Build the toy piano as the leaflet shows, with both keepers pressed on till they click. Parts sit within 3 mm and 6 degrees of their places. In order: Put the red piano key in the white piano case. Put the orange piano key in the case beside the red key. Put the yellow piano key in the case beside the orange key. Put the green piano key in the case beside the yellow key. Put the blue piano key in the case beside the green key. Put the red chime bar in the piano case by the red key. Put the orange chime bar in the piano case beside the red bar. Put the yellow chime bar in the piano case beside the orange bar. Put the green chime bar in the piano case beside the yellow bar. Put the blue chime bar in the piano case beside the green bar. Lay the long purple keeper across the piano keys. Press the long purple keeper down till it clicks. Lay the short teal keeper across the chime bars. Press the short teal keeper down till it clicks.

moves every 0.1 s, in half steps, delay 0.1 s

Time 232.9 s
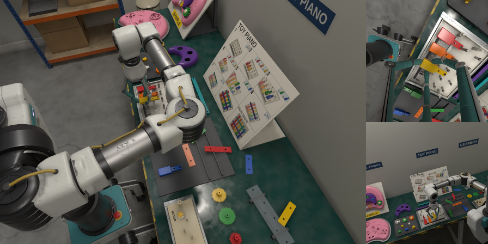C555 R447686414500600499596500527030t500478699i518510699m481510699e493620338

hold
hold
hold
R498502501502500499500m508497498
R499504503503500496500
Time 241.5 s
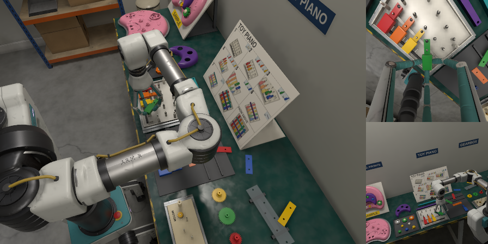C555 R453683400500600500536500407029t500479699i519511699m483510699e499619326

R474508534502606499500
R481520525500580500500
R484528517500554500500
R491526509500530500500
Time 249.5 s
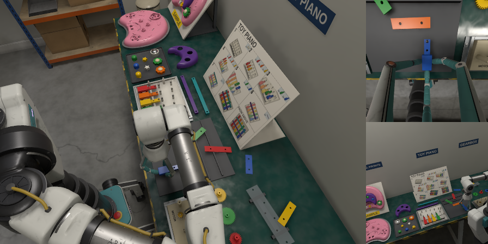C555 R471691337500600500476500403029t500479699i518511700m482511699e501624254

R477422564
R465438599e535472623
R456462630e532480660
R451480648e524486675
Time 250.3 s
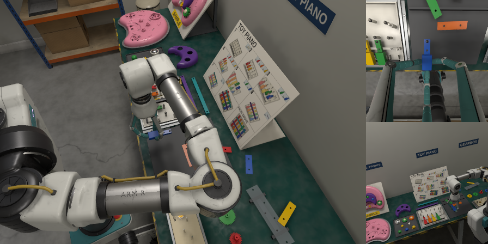C555 R460680372500600499475499403029t500479699i518511700m482511699e507618299

R450512641
R457524623i493494498m507496498
R468536586
R481540553
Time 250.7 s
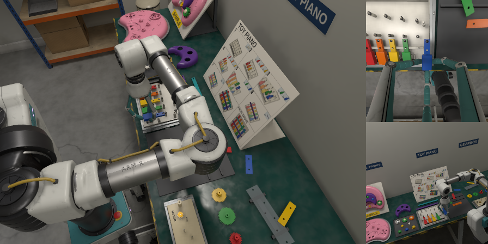C555 R453683392500600499475499403029t500479699i518510700m482511699e502619320

R490530525
hold
hold
hold
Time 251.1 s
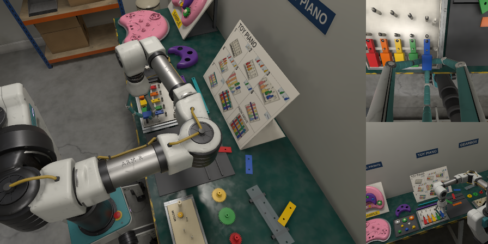C555 R452687395500600500475500403029t500479699i518510700m482511699e501621322

hold
R497502499501500497500
R498504501500500496500
R496508502
R496508502498500496500
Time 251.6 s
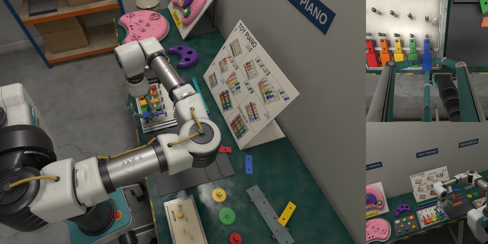C555 R452688395501600500475500403029t500479699i518510700m482511699e501621322

R496512502
R498514501
R498518501
R498518501
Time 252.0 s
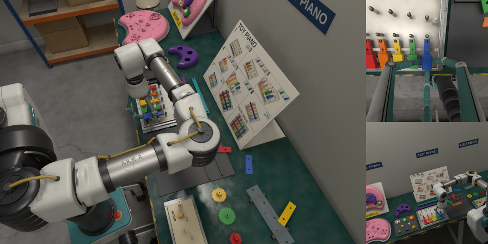C555 R452690395502600499475500403029t500479699i518510700m482511699e501622323

R497514499
hold
hold
R496500502t500505499m505496499
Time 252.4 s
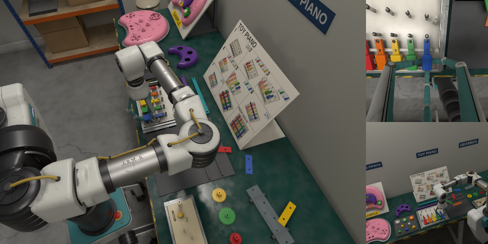C555 R452692395502600499475500403029t500479699i519510700m482511699e501623323

hold
hold
Rt500504499i494496498m504497499
Rt500503499i496497498m503498499
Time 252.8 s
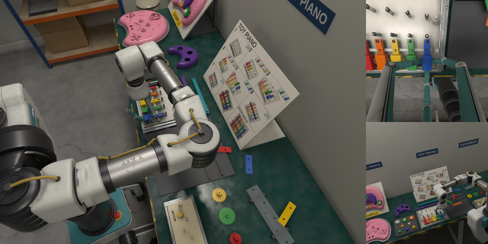C555 R452692395502600499475500403029t500479699i518511700m482511700e501623323

Rt500501500i498499500m501499500
Rt500499500i501500500m499500500
Rt500498500i501500500m499500500
Rt500497500i502500500m498501500
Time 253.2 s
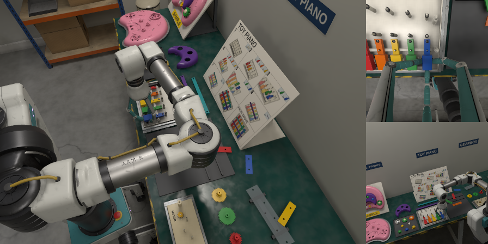C555 R452692395502600499475500403032t500479699i520512700m481511700e501623323

Rt500496501i502500500
Rt500495501m498501500
hold
Rt500494501
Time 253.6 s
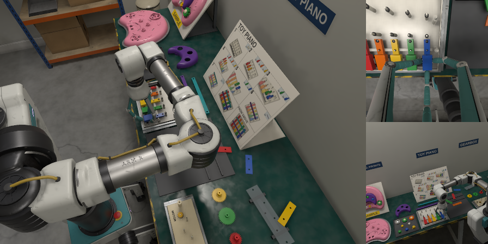C555 R452692395502600499475500403035t500478699i522512700m479513700e501623323

hold
R497496504t500493501
R499484503
R503468501t500491501i501501500m499501500
R528460489499496503500t500489501i503502500m497502500
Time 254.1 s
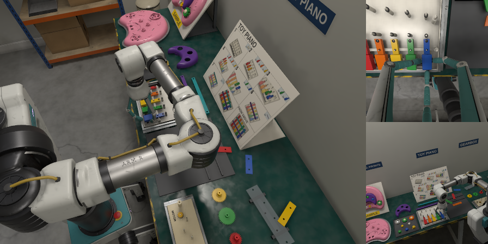C555 R452690395502600499475500403038t500474699i522512700m478513700e501622323

R560460472498492505500t500491500m497501499
R597474453496490506500t500499499
R624486439495486509500t500505500
R638496432494484510500
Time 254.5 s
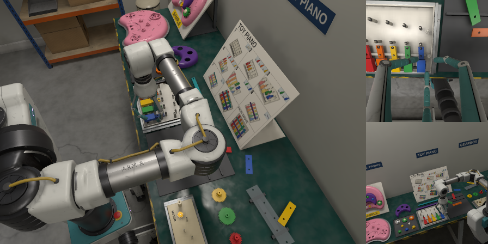C555 R461686391500600498478498402047t500467699i525514700m476514699e503620316

R645502428494484512500t500503500i499500499
R647502427494484512500
R647504427494484512500t500501500
R647504427494484510500
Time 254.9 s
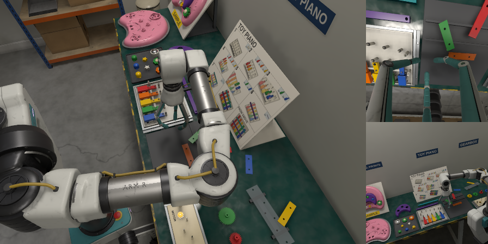C555 R486686379493600495488494401043t500472700i524514699m475514699e507621295

R647504427494484510500
R648504429494484510500
R645504428494482510500
R636504433493484508500
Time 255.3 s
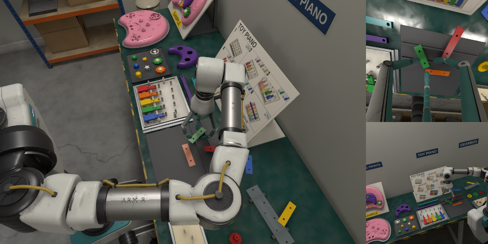C555 R508687367488599491497491401043t500472700i524514699m475514699e508621286

R620504440495486507500
R591510454495488504500
R562514468
R535512481
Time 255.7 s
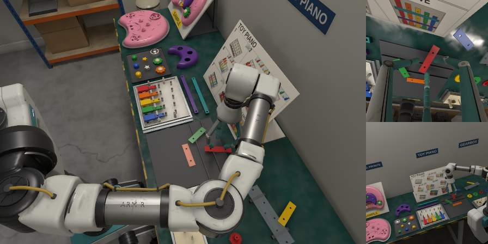C555 R525689359484598488504488401043t500472700i524514699m475514699e507621283

hold
hold
hold
hold
R495504498507502501500t500501499i499500500m501499500
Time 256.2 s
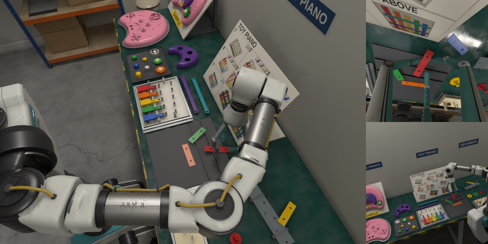C555 R527690358485598487505488401043t500472700i524514699m475514699e507621283

R492510493514504502500t500505499i495497499m505497499
R490520489521504501500t500501500i499499500m501500500
R489526487521504501500t500503499i497498499m504498499
R489526492516504501500t500498501i502501501m499501501
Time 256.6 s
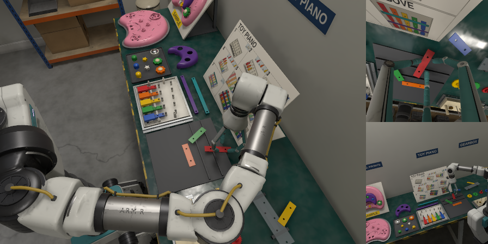C555 R526692357484599496503496400037t500475699i521512699m478512699e507623276

R491524495
R493516499t500498501
hold
hold
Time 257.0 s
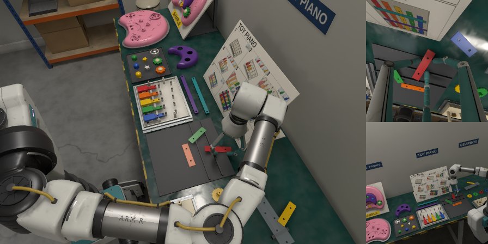C555 R525695357484599500502500400039t500473700i522513699m478513700e506625273

Rt500504500i499499501m503498500
Rt500509500i494496501m508496500
Rt500513500i491495501m511494500
Rt500500499i490494501m505497500
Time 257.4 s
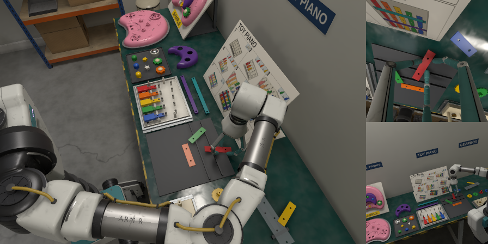C555 R526695356484599500502500400026t500482700i519511700m485510700e506625273

Ri495497500m504497500
Rt500502500m502497499
Rt500509499i494496497m507495497
Rt500513497i489493496m511493495
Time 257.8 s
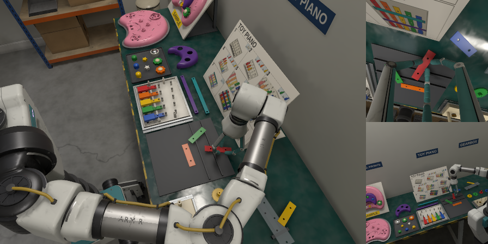C555 R525695357484599500502501400020t500483699i514510699m488509699e506625273

hold
hold
R496502500
R496500500
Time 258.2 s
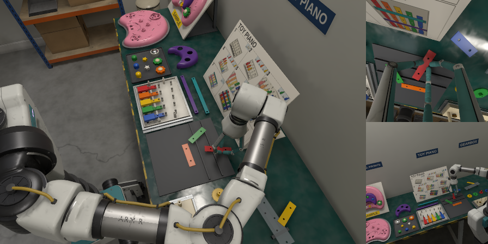C555 R525695357484599500502501400014t500483699i508509698m494509698e506626273

hold
R496498500
R498490501
R500480500
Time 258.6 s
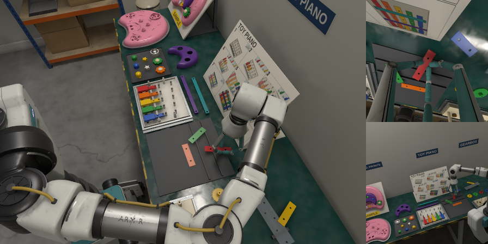C555 R525695357484599500502500400013t500483699i507509698m495509697e506625273

R503468501
R503462501
R501470502
R501480502
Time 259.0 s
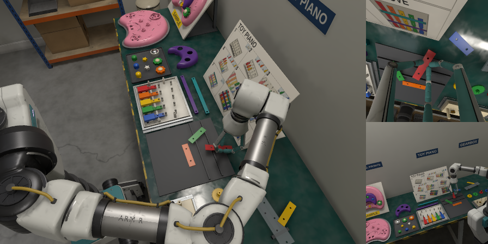C555 R526691357483599500502500400013t500483699i507509698m495509697e506624273

R498490501
hold
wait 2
R492496515500498500500
R485496534499496498500
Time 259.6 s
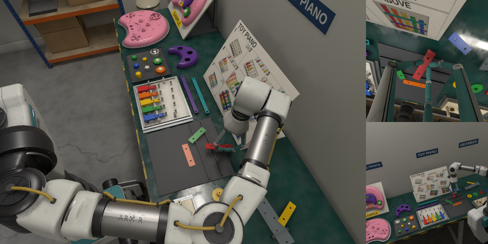C555 R526690357483599500502500400013t500483699i507509698m495509697e506623274

R472494567501494497500
R461492594502494495500e507492574
R450488622504492494500
R439486638505490491500
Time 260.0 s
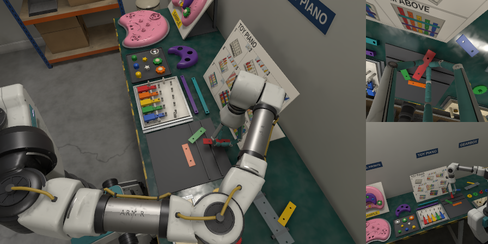C555 R523689366485599500505500400013t500483699i507509698m495509697e507622283

R431486648505488491500
R425486649505488491500
R418488648505488491500
R414486645505490491500
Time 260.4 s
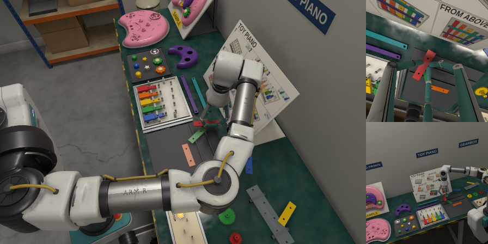C555 R513688388489599501510502401013t500483699i507509698m495509697e506621302

R408486642505488491500
R403486640505488493500
R398486635505488493500
R392486631507488492500
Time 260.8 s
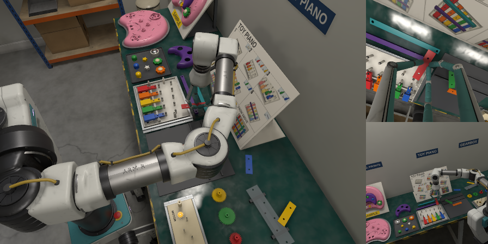C555 R500686410493600502517504401013t500483699i507509698m495509697e501619322

R388486627507488492500
R385488621507490492500
R390488613505490493500
R401492598505492493500
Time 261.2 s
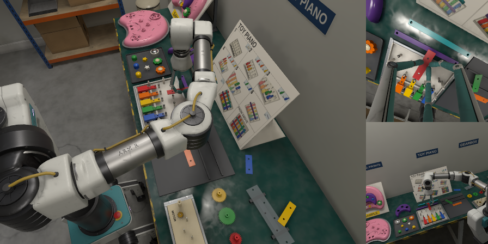C555 R486685427496600505522506403013t500483699i507509698m495509697e495618335

R421498576504492494500
R443506552
R465508530
hold
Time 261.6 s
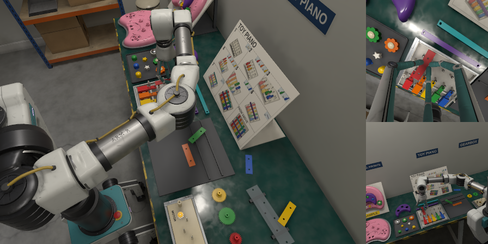C555 R472684441499600506527507404013t500483699i507509698m495509697e486617349

hold
hold
hold
hold
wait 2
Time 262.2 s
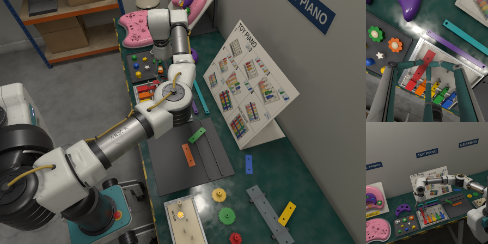C555 R471685442499600507527507404013t500483699i507509698m495509697e485617349

R499498498
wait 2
R497502499
R498506501502500499500
R498510501
R498508501
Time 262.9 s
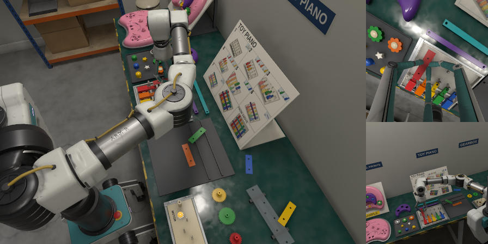C555 R471686442499600507527507404013t500483699i507509698m495509697e485618349

R498510501
R497510499
R497512499
R497512499
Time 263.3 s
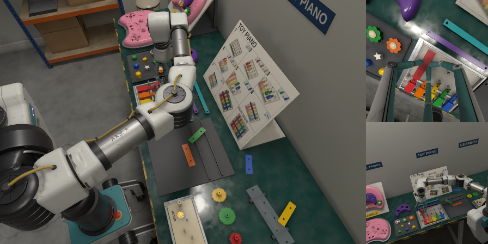C555 R471688442499600508527507404013t500483699i507509698m495509697e486618349

hold
hold
hold
hold
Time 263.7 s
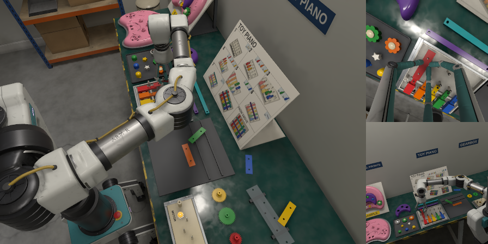C555 R471689442499600508527508404013t500483699i507509698m495509697e486619349

Rm503493498
Rt500506498i501496499m498495499
Rt500499500i508500501m491500501
Rt500494500i513503502m486503502
Rt500493500i513504502m486504502
Ri507503501
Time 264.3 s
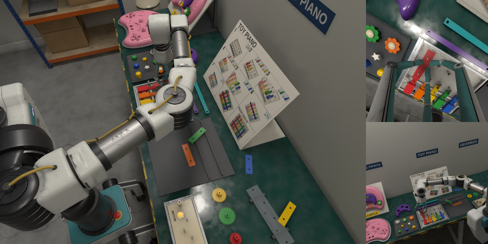C555 R471689442499600508527508404027t500479699i517510699m484510699e486619348

R498496501t500499500m497501500
R497480499
R498464492500504500500t500497500i503502500m497502500
R508458456498520501500
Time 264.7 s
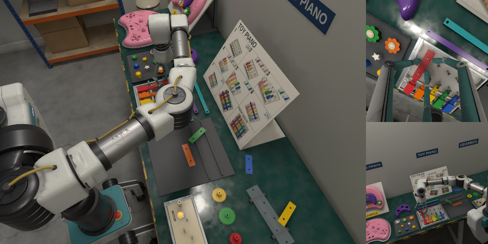C555 R471688442499600508527508404036t500476699i521512699m479512699e486618348

R519462415496540502500
R533478374494562501500
R539490346494576501500
R541498332492584502500
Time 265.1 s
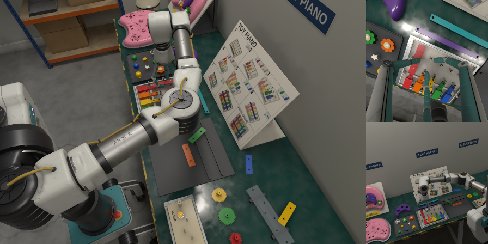C555 R475683430500600506506506400043t500473699i524514699m476514699e495616336

R542502324493586503500
R543504322492586506500
R544504324492588506500
R544504324492588506500
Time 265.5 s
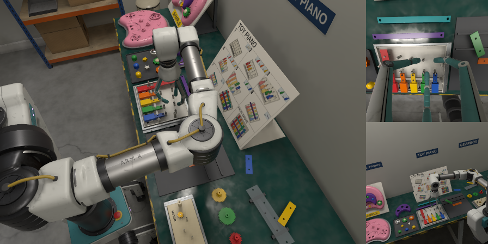C555 R482684403501600503463503407043t500473699i524514699m476514699e504618312

R544504324494588505500
R544504324495588507500
R543506326495586507500
R539516337495580507500
